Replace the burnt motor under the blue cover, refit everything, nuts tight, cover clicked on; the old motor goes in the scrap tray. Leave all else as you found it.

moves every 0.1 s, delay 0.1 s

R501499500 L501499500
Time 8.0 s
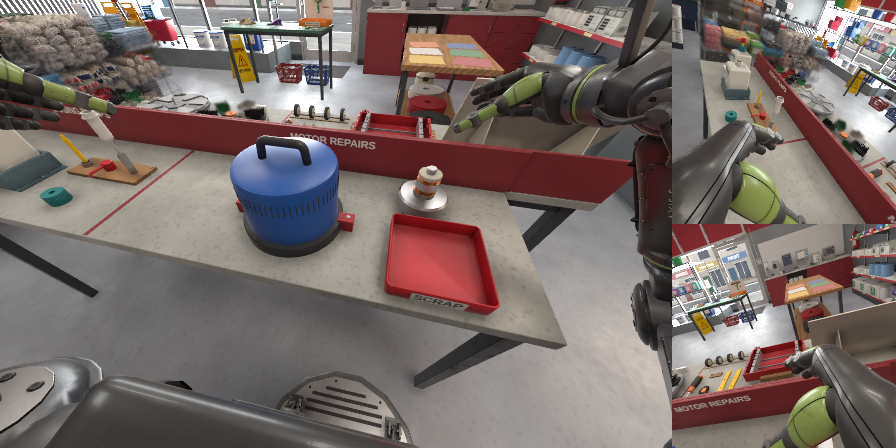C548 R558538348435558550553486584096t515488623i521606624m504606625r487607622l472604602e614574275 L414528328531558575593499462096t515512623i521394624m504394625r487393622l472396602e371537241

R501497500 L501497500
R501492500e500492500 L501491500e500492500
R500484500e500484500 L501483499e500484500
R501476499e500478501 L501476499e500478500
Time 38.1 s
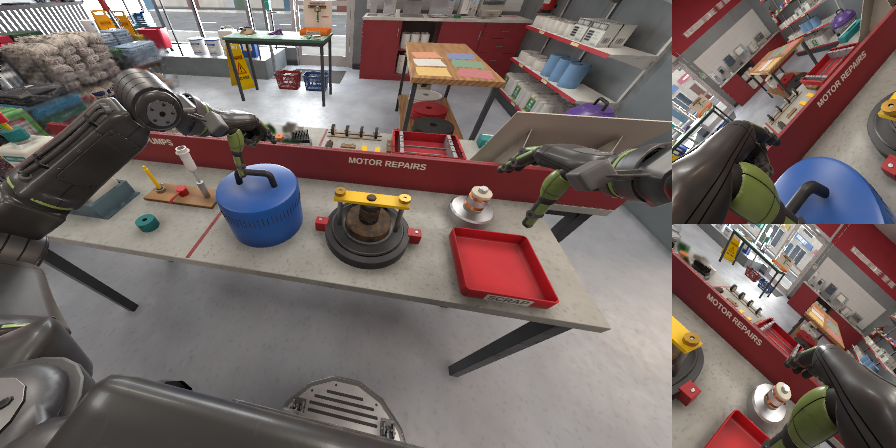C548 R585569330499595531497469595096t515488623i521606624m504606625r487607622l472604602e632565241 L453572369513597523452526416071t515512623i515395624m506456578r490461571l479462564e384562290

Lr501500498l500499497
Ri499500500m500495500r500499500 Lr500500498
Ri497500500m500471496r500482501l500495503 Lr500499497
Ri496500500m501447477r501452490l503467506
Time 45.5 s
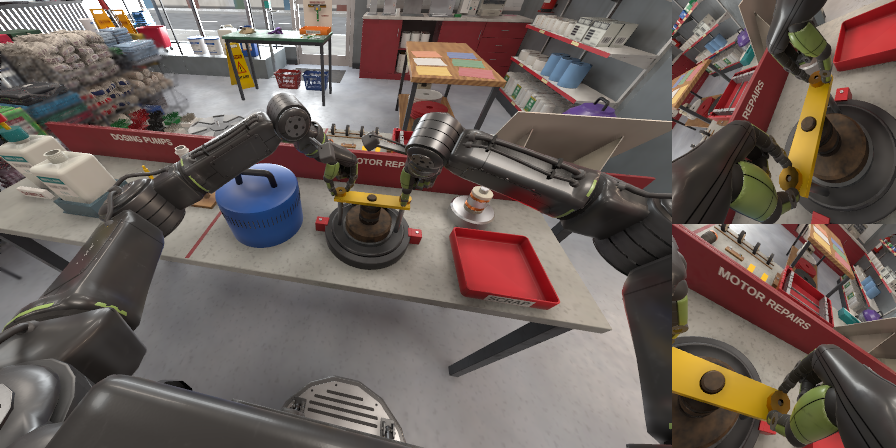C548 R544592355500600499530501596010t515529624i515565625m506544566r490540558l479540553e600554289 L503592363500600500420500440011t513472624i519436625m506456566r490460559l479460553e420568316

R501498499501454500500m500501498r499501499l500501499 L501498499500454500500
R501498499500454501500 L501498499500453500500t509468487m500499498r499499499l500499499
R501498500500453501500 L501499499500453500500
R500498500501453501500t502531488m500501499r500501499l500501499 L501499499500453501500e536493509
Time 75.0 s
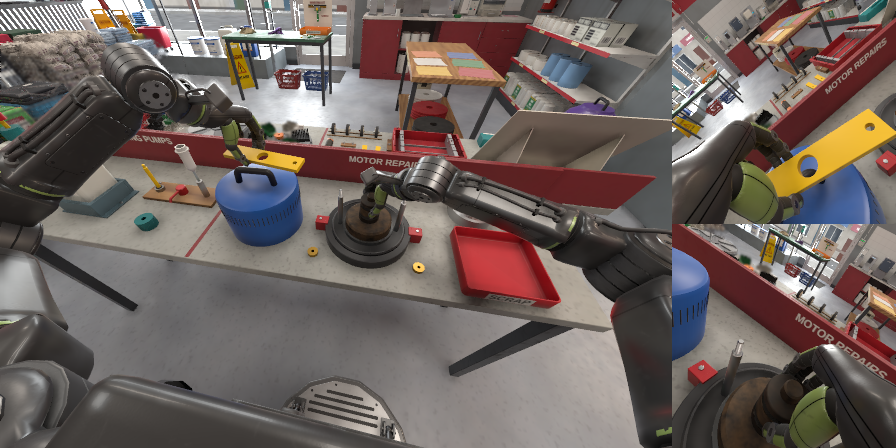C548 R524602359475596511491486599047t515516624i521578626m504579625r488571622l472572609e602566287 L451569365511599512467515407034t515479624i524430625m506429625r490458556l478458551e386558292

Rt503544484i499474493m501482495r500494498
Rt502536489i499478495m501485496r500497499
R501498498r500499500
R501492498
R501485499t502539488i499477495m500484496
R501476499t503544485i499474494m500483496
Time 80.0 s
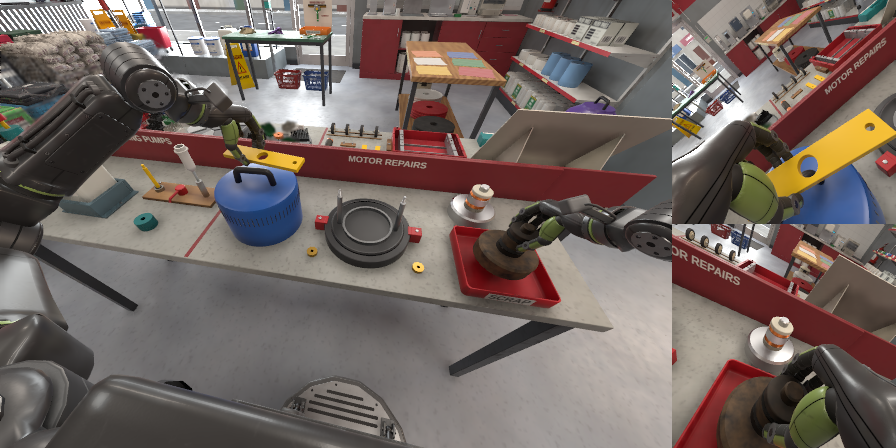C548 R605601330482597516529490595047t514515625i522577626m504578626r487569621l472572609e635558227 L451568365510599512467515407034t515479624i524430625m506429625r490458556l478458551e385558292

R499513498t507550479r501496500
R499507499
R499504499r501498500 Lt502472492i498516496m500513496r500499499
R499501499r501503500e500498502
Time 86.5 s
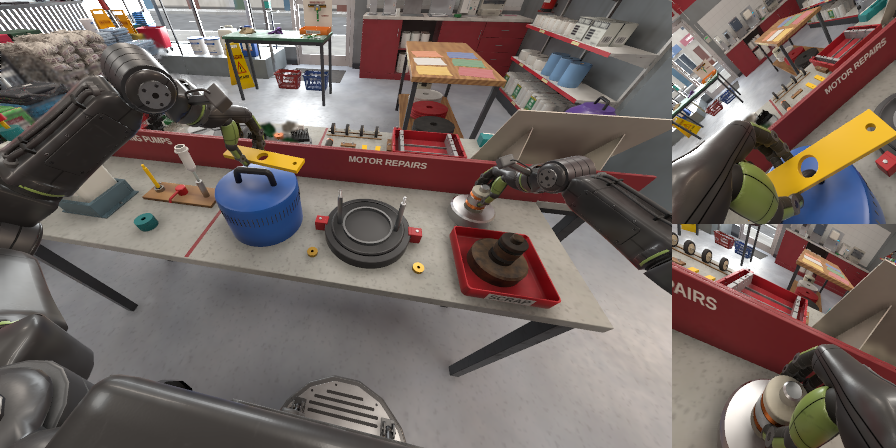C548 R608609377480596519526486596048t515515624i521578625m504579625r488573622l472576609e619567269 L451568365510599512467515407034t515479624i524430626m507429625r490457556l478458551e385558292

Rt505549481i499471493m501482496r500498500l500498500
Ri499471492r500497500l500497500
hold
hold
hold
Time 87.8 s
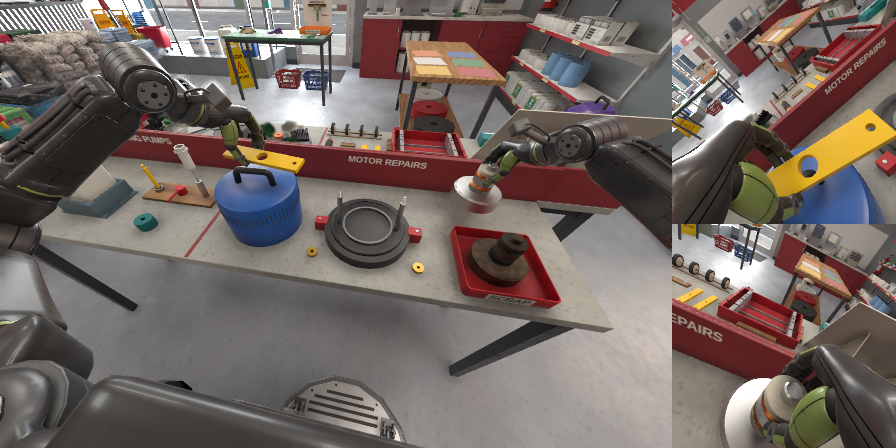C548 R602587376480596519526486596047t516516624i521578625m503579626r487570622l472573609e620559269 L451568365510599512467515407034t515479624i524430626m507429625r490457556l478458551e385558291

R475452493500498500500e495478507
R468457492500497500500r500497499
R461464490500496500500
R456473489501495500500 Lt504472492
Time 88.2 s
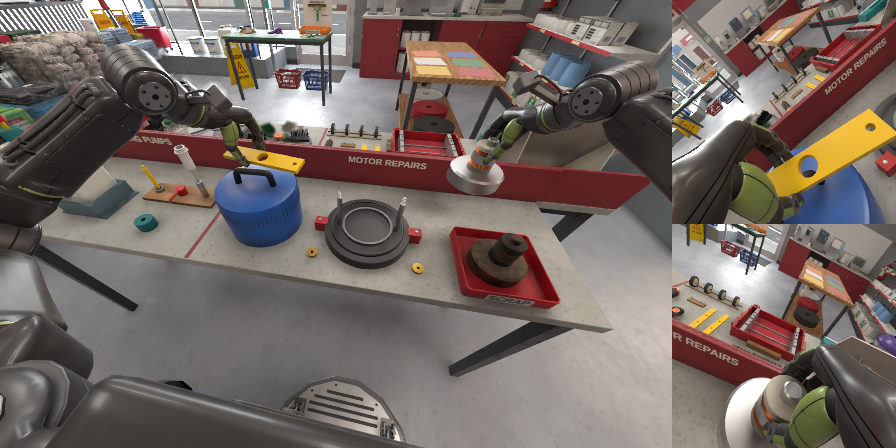C548 R592572374480596518524487596047t516516624i521578625m503579626r488570621l472573609e619551271 L451569365510599512467515407034t515479624i524430626m507429625r490457556l478458551e385558291

R452483488501494500500
R451490488500493500500
R451495488500493500500e490496511
R451496488500493500500e490496510
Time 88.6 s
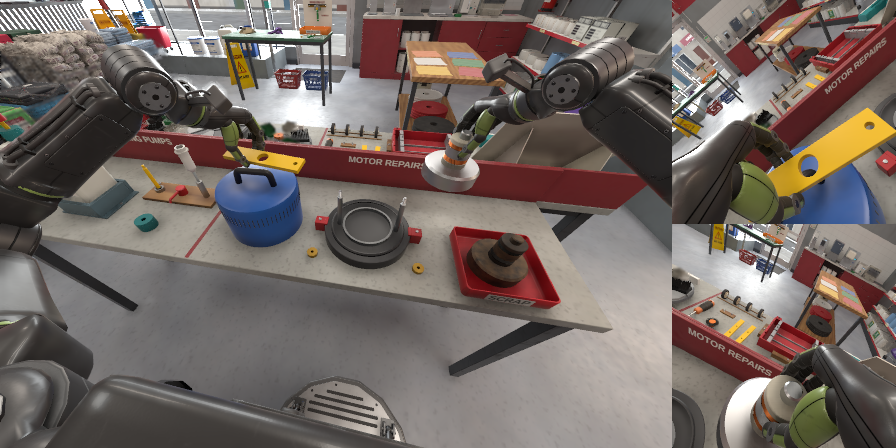C548 R573566369478596517515486598047t516516624i521578625m503579626r487570621l472573609e616549274 L451569365510599512467515407034t516479624i524430626m507430625r490457556l478458551e385558291

R450497488500493500500e488497512
R450496488500493501500e486498514
R451497488500493501500e484497515
R452498487500493500500e482497516
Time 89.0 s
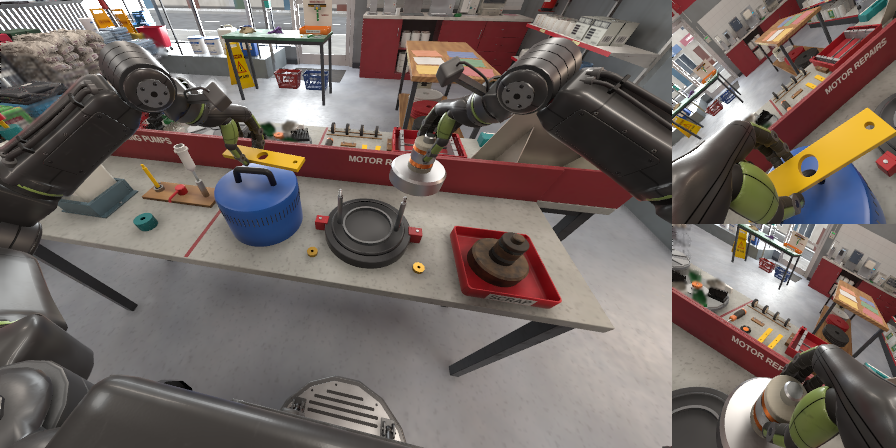C548 R548565364476596514504486599047t516516624i521578625m503579626r487570621l472573609e611547280 L451568365511599512467515407034t516479624i524430626m507430625r490457556l478458551e385558291

R453497488500493500500e481497516
R456496488500493500500e480497516
R465497490500495500500e484499512
R476497493500496500500e487498509
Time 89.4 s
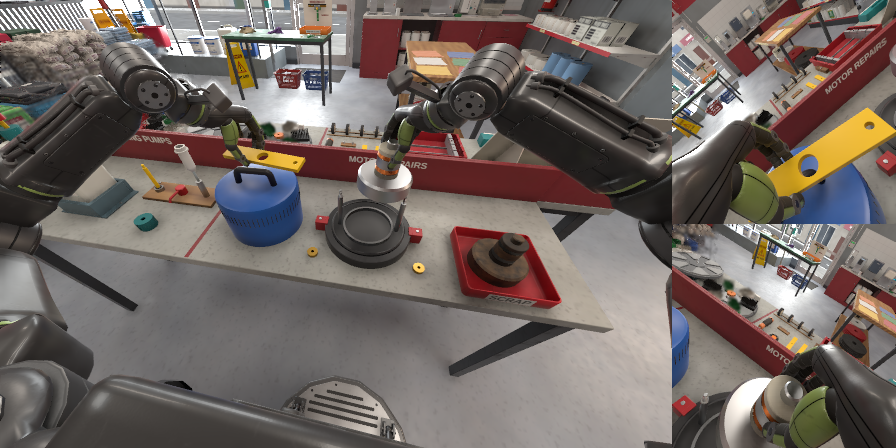C548 R530566360475596512495486599047t516516624i521578625m503579626r487570621l472573609e603546286 L451569365511599512467515407034t516479624i524430626m507430625r490457556l478458551e385558291

R490496496e494499504
Re498498501
R502495498
hold
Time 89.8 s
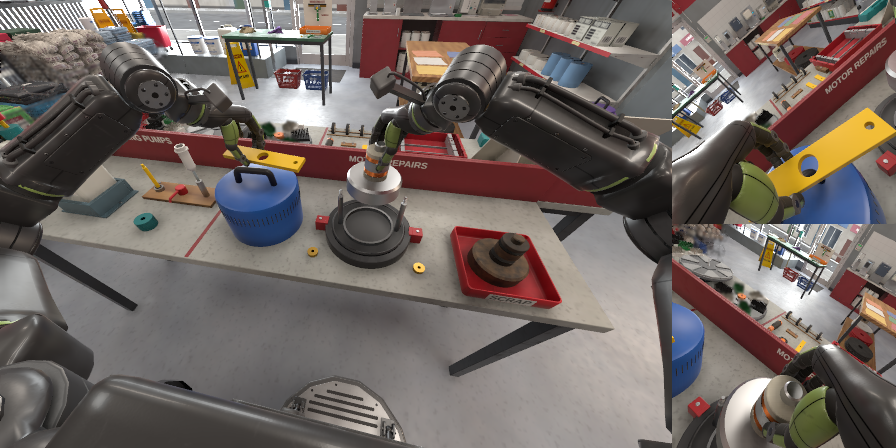C548 R524567359475596511491487599047t516516624i521578625m503579626r487570621l472573609e600546288 L451568365511599512467515407034t516479624i524430626m507430625r490457556l478458551e386557291

R500496498
R500504498500500499500
R500514497500500498500
R501525497500500497500 Lt502472492
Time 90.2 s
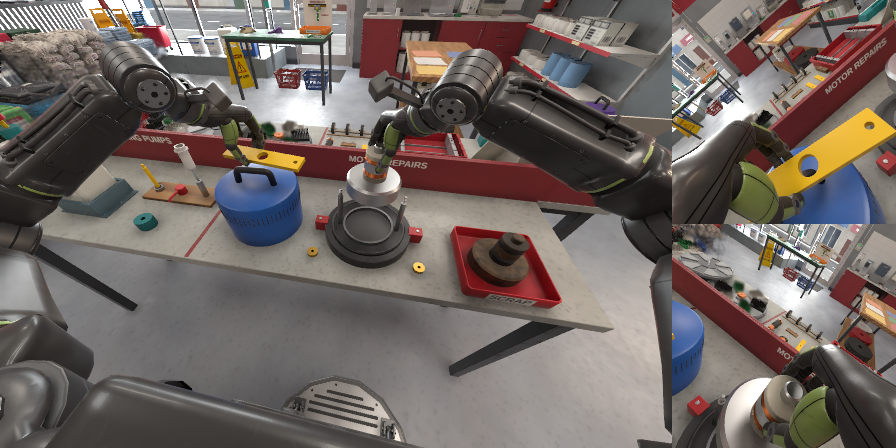C548 R524568359475596511491487599047t516516624i521578625m503579626r487570621l472573609e600546289 L451568365511599512467515407034t516479624i524430626m507430625r490457556l478458551e385558291

R501533497
R501538497500500499500e503518499
R501537498t504549480m502481494r501498500e503519498
R501531498e502518498
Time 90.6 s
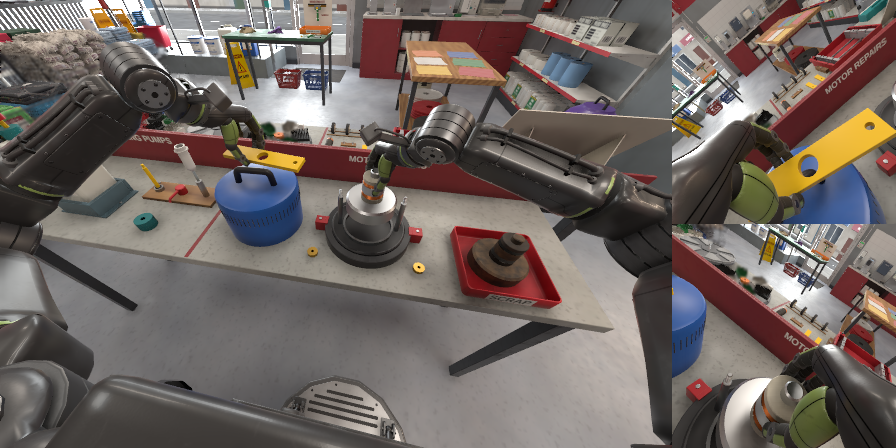C548 R524583358478597510491487599047t516516624i521578625m503579626r487570621l472573609e601553288 L451568365511599512467515407034t516479624i524430626m507430625r490457556l478458551e385558291

R501525498e500516499
R501515498r500499500e499508500
R502511498e501506499
R501504499e498504501
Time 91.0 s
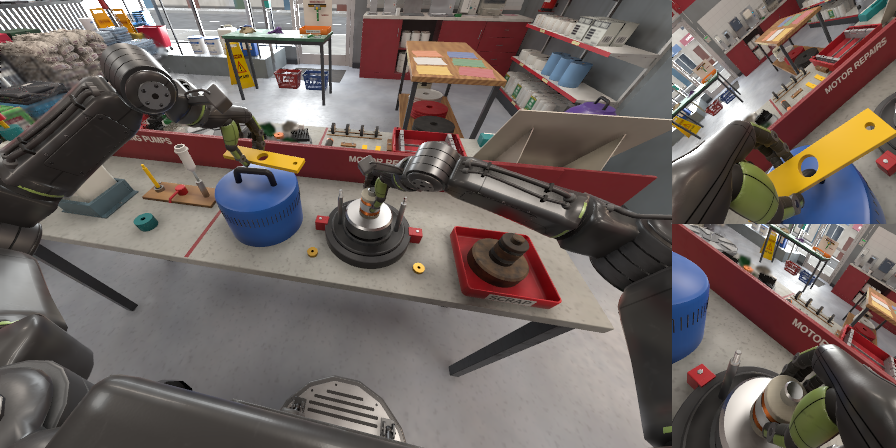C548 R524597358478597510491488599047t515516624i522578625m505579626r488570622l472573609e601560288 L451569365510599512467515407034t516479624i524430626m507430625r490457556l478458551e385558291

R501504498e499505500
R501505498e499504500
R501505498e498503501
R500502499e500501500
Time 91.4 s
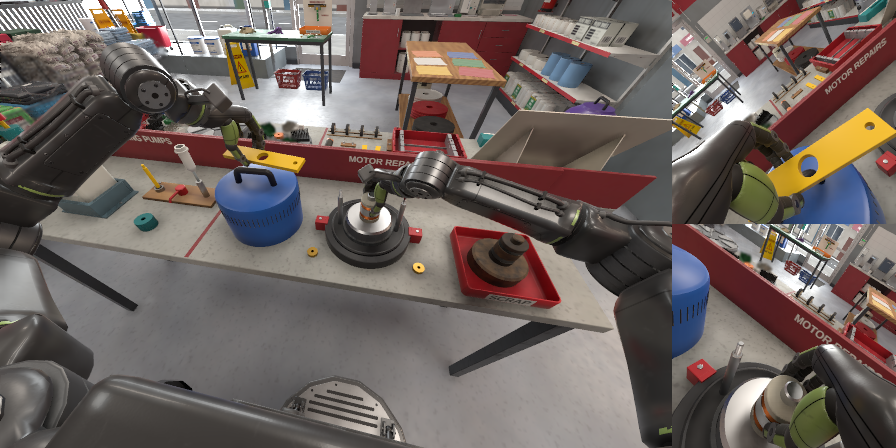C548 R524601358478597510491488599047t515516624i522577625m505579626r487570622l472573609e601563287 L451569365511599512467515407034t516479624i524430626m507430625r490457556l478458551e385558291

Re499499501
hold
hold
R501501498t504539488i498478495m500485496r500499500 Lt501472492
R501500498t501514498i499492499m500495499r500499500
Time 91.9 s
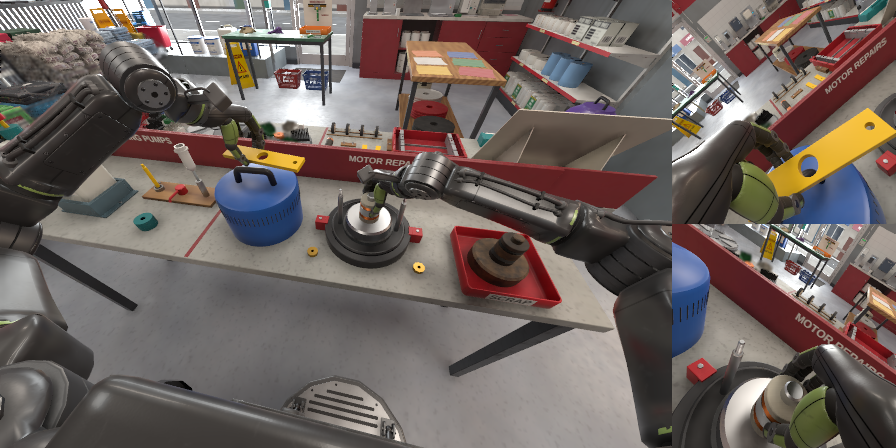C548 R524601358478597510491487599047t515516624i522578625m505579626r487570622l472573609e601563287 L451568365511599512467515407034t516479624i524430626m507430625r490457556l478458551e386558292

R501499498t500499500i500501500m500501500r500501500l500501500
R501499498t500497500i501503500m500503500r500503500l500504500
R501498498t500495500i500504500m500505500r500506500l500506500
Rt500483499i500516500m500516500r501520500l501514500
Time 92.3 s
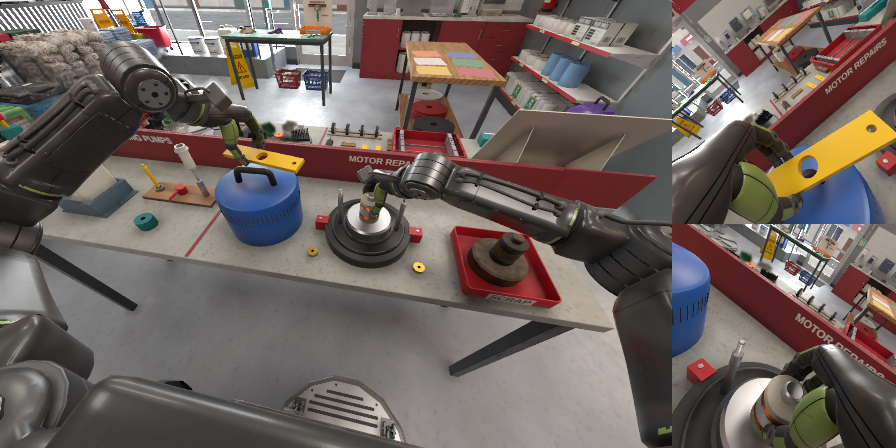C548 R524601359478597511491487599052t515514625i522580626m504581626r487572622l472575609e601563288 L451568365511599512467515407034t515479624i524430626m507430625r490457556l478458551e386558292

R501498498t500487499m500513499l501513499
R501497499t500494499i499506499m500505499r500512499
R501488499t500501500i499497499m500497499l500504499
R501479499t500502501m500496500
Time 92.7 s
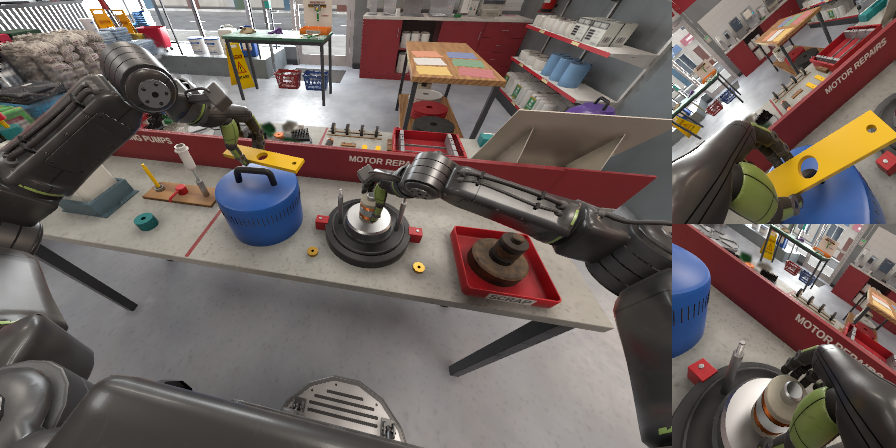C548 R524601359478597511491487599078t515501624i521594626m504594625r488591622l473588610e601563288 L451568365511599512467515407034t515479624i524430626m507430625r490457556l478458551e386558292

R501468499
R502461498t501501500e499478502
R510463492501500499500e507478496
R521469486502500498500t500501500e517482487 L502499499
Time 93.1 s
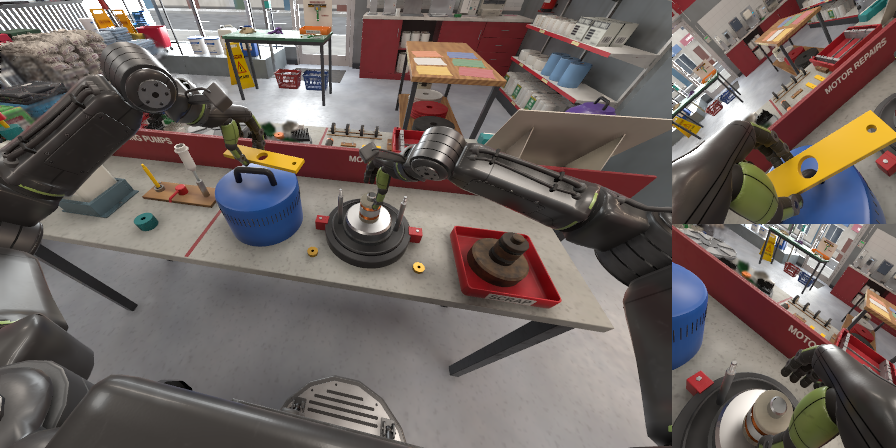C548 R524589358478597510491487599072t515503625i521590625m504590625r487591621l473591609e601557288 L451569365511599512467515407034t515479624i524430626m507430625r490457556l478458551e386558292

R533482479502499497500 L510501498499499500500t504472492
R540492474503499496500 L520502497498498500500
R543496472504499496500 L532504497498497501500
R543498471503499496500 L541508498498497501500e523499524
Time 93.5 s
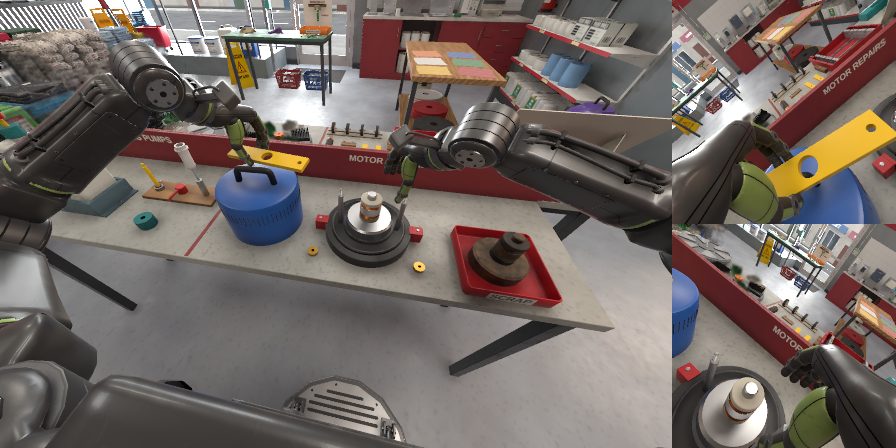C548 R534580352482597513490485598072t515503624i521590625m504590625r487591621l473591609e612551280 L454568365511599511468514406034t515479624i524430626m507430625r490457556l478458551e388558295

R542497472503499496500 L546509498497496501500
R542497472503499496500 L546510497496496501500
R543498471503499496500 L547511496496496501500
R542496471504499496500 L548509497497496501500
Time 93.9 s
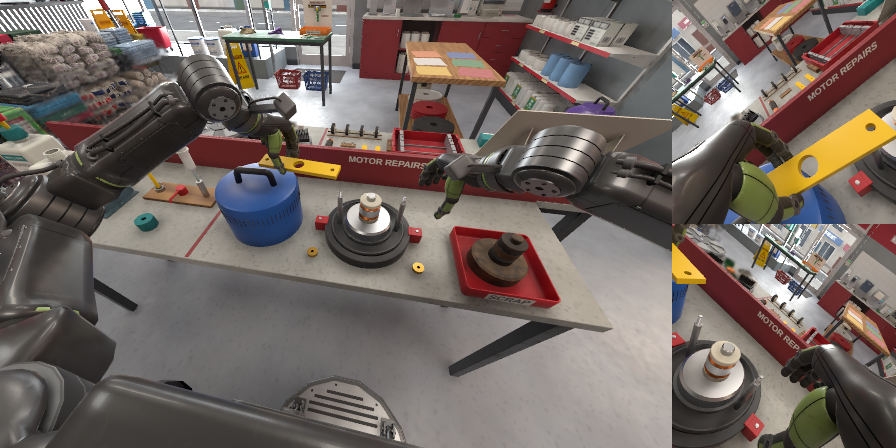C548 R555580339488597519487479597072t515503624i521590625m504590625r487591621l473591609e625553262 L473574364508599507473509404034t515479624i524430626m507430625r490457556l478458551e400559306

R540496473504499496500 L548509497497496501500
R538497475503499496500 L547510497497496501500
R530498480502499497500 L545510497497496501500
R520498486501500498500 L541510497498497500500e538498513
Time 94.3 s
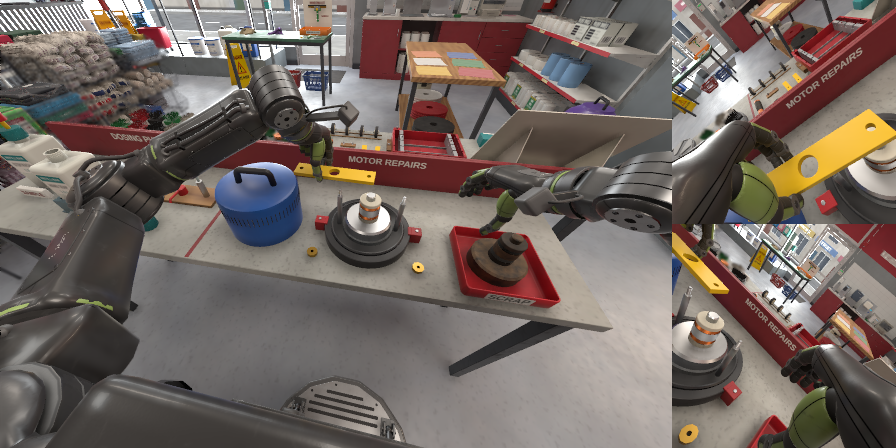C548 R570579329493597524485475596072t515503624i521590625m504590625r487591621l473591609e633553240 L491578364507600502478504402034t515479624i524430626m507430625r490457556l478458551e417560317

R509499493 L535511496498498500500
R502498497 L530511495
L524509495
L518507496
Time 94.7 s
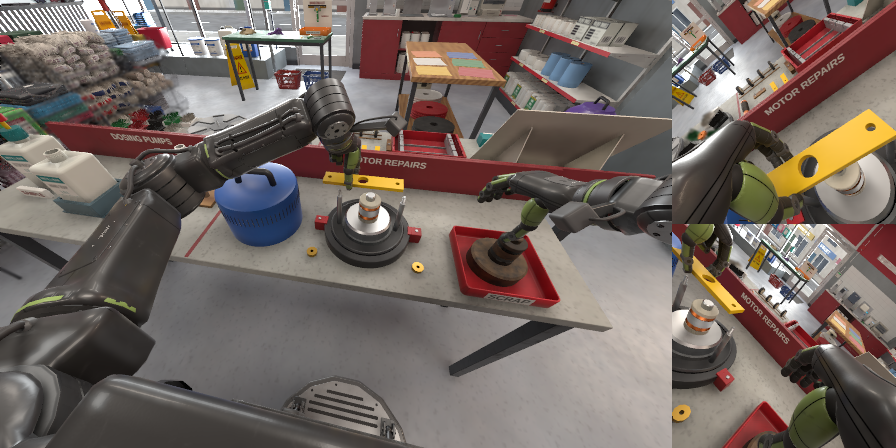C548 R578578324495596526484474595072t515503624i521590625m504590625r487591621l473591609e634553233 L510584362505600499482500402034t515479624i524430626m507430625r490457556l478458551e431560321

L509503497
hold
hold
L498499499
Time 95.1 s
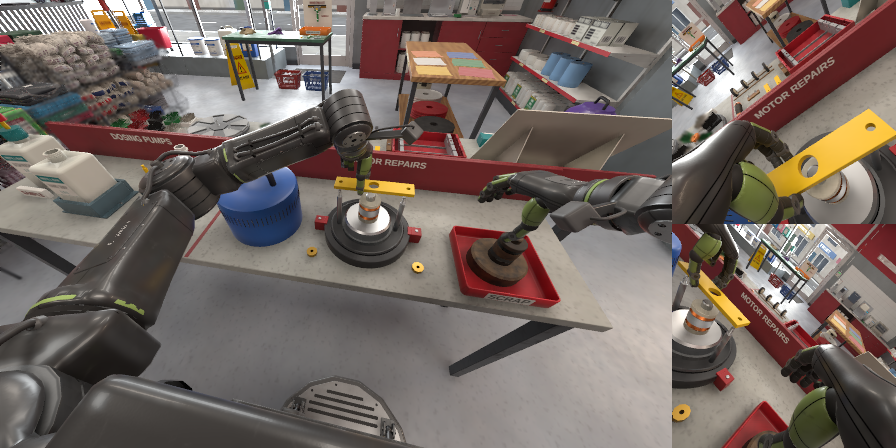C548 R578578324495597526484474595072t515503624i521590625m504590625r487591621l473591609e634553233 L515586361505600499482500402034t515479624i524430626m507430625r490457556l478458551e436561322

hold
hold
R499500500 L498499500
R498500500 L497499500
hold
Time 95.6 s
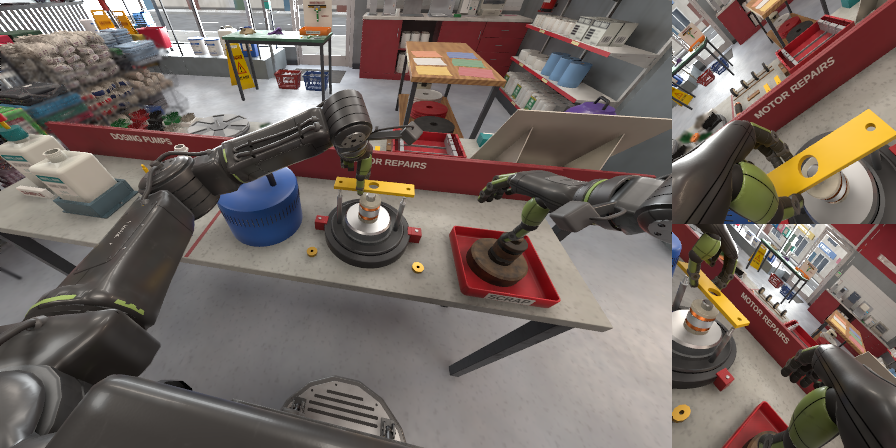C548 R578578324495597526484474595072t515503624i521590625m504590625r487591621l473591609e634553233 L515586361506600499482500402034t515479624i524430626m507430625r490457556l478458551e436561322

hold
hold
L499504499500499501500
L499508499500498502500
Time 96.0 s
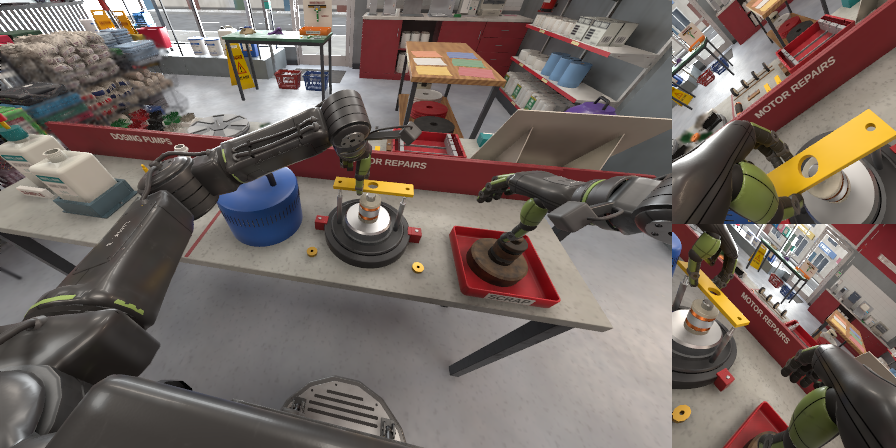C548 R578578325495597526484474595072t515503624i521590625m504590625r487591621l473591609e634553233 L515586362505600499482500402034t515479624i524430626m507430625r490457556l478458551e435561322

L499507499500498502500
L499504499
L499502499
L499502499
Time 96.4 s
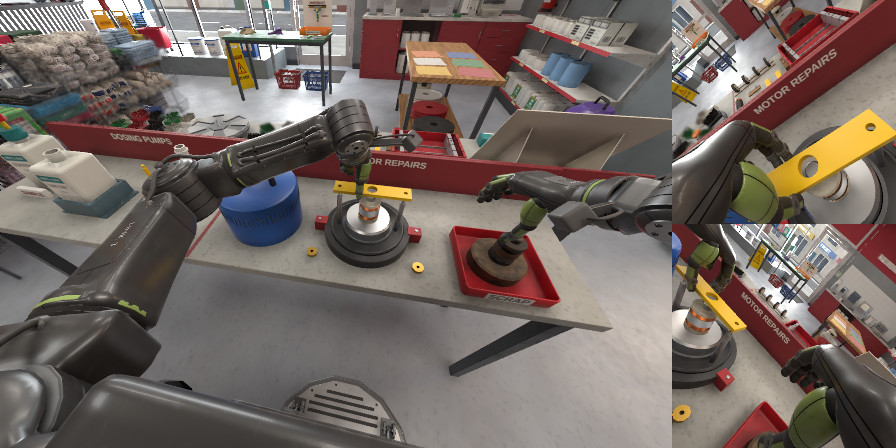C548 R578579325495597526484474595072t515503624i521590625m504590625r487591621l473591609e634553233 L515590362503600499485500401034t515479624i524430626m507430625r490457556l478458551e436562322

L498502499
L498502499
hold
hold
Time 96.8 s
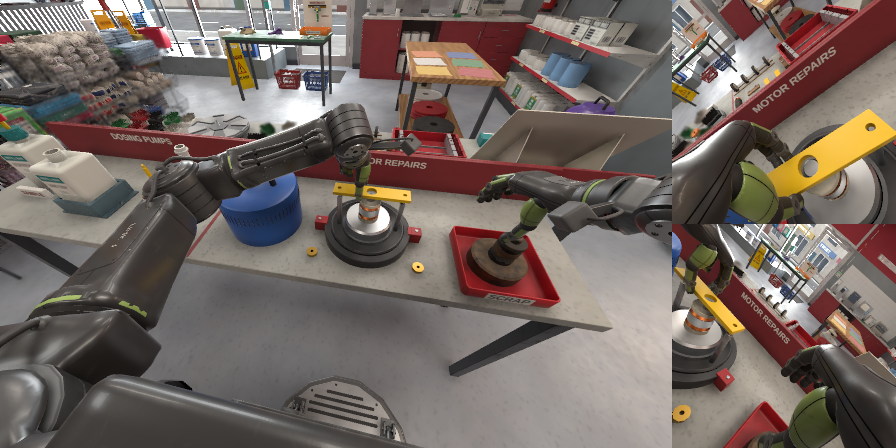C548 R578578325495597526484474595072t515503624i521590625m504590625r487591621l473591609e634553233 L514591361503600499484500401034t515479624i524430626m507430625r490457556l478458551e436563322

hold
L499502499
L499506499
L499508499
L499508499
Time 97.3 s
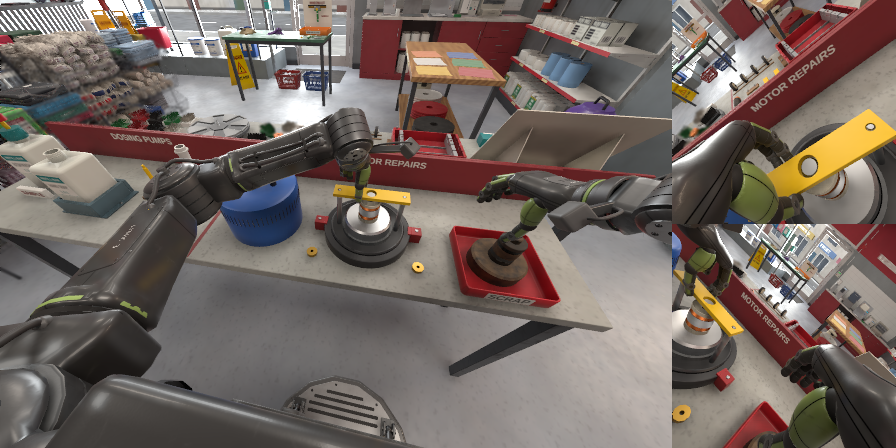C548 R578578325495597526484474595072t515503624i521590625m504590625r487591621l473591609e634553233 L515593361503600499484500401034t515479624i524430626m507430625r490457556l478458551e436564321

hold
hold
hold
Rt500499500i500501501m500499500
Rt500496500i499505501m500488498r500493500l499500500
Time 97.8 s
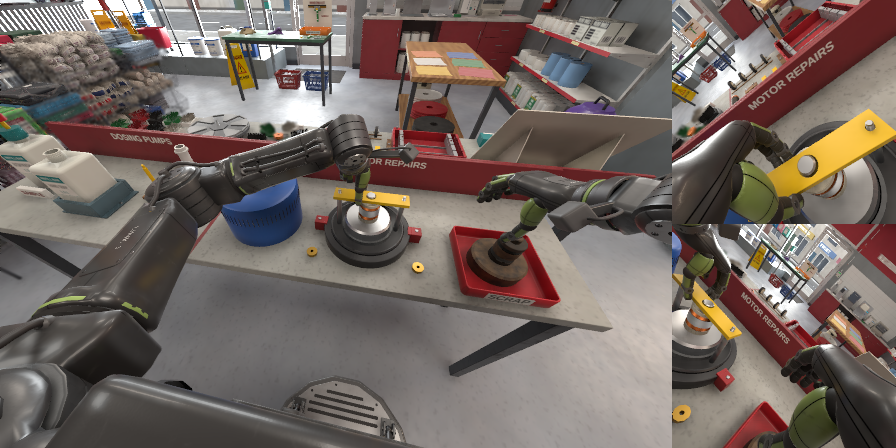C548 R578578325495597526484474595072t515503624i521590625m504590625r487591621l473591609e634553233 L515595361503600499484500401034t516479624i524430626m507430625r490457556l478458551e436565321

Rt500491500i497510500m500468483r501469490l502482502
Rt500487499i495512498m501457461r502452466l506456490
Rt500489499i495509498m502469456r502460450l507449464
Ri497505499m502487469r501483460l503470454
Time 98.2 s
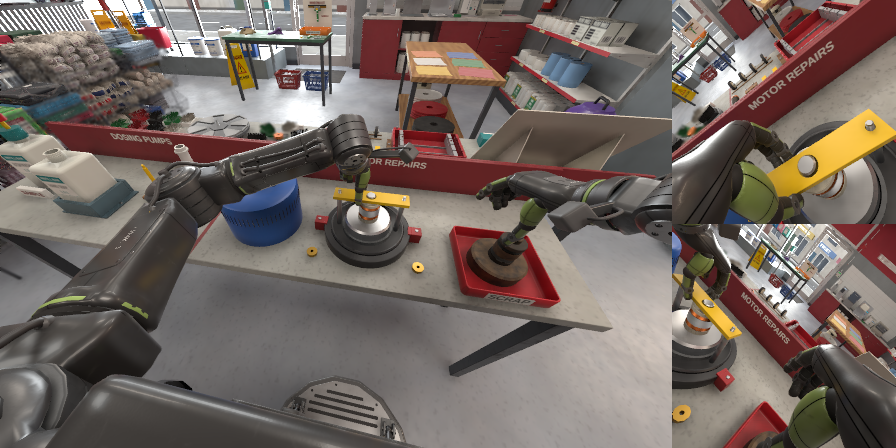C548 R578578325495597526484474595069t515494624i518600625m505557607r488558609l476568610e634553233 L515595361503600499484500401034t516479624i524430626m507430625r490457556l478458551e436565321

Rt500497499m501497487r501497481l500494466
Rm500499495l499502484
Rr501500498l500501494
Rt500508501i500496501r500500497l501500496 L499499499t502477494i498513496m499510497
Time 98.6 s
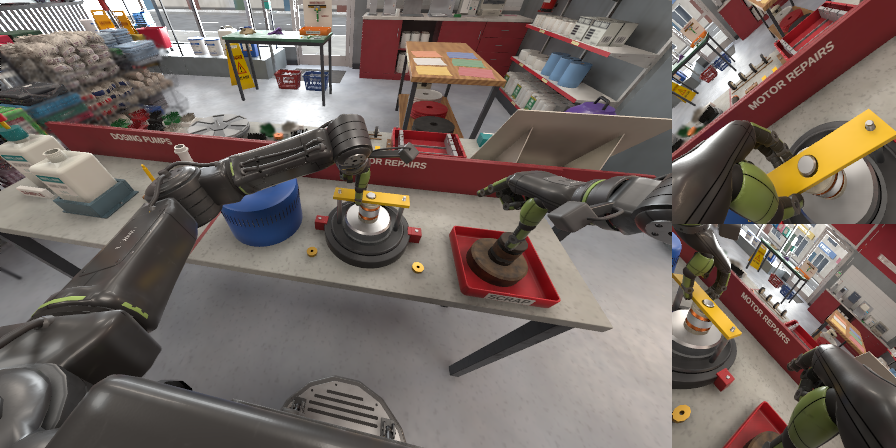C548 R578578325495597526484474595070t515488623i515604624m506544576r490540570l478539565e634553233 L515595361503600499484500401034t516479624i524430626m507430625r490457556l478458551e436565321

R496501499500498499500t500517501i500488501r500500497 Lt501491499i499505499m500504499
R493503500498497499500t500516501i500488500 Lt500501500i500499500m500499500
R489506501497497499500t500513500i500492499 Lt500503500i500497500m500497500
R487508501496496499500t500514500i500491499 Lt500504500i500495500m500495500
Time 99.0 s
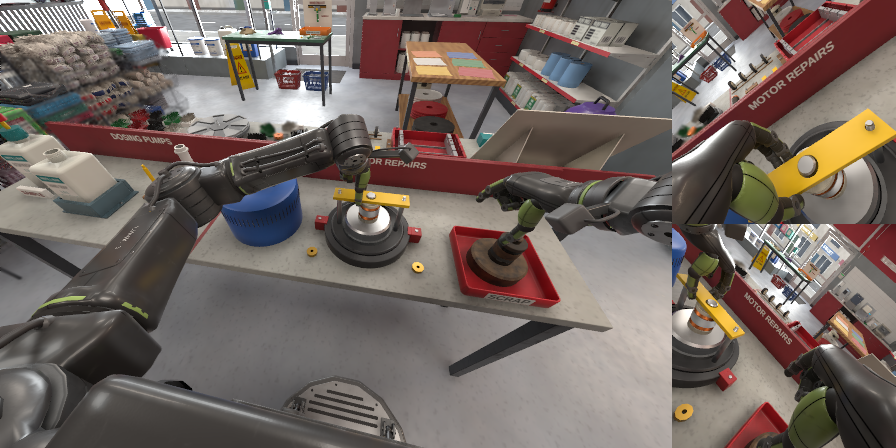C548 R577579325495597525482474595054t515500624i515594626m506543574r490540567l479539560e634554234 L515595361503600499484500401035t515480625i524430626m506429625r490457556l478458551e436565321

R485509501495495499500t500513500i500487500 Lt500509500i500489500m500489500r500501502l500500502
R485509501495495498500t500506500i500488500e497498516 Lt500507500i500491500m500492500r500502506l501502505e500500500
R485509501496495498500t500503500i500495500 Lt500504500i500495500r500501505l501504505
R485509501496495498500t500502500i500497500 Lt500500499r500501503l501502505
